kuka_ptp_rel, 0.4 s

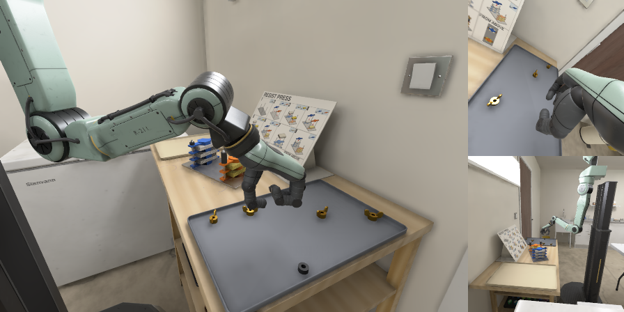R joints 43 1 108 17 -76 -27, 483 -269 97, 0 1 -100, 97 -25 0, 14, tips 22 33 129, 23 79 131, 8 52 90, -13 48 80. Torso joints 791. Base. Camera 247 -593 373, 39 84 -37, 90 -42 -2

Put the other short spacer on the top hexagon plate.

PTP_REL {A1 7.72, A2 9.42, A3 -16.42, A4 4.78, A5 4.12, A6 -9.76}
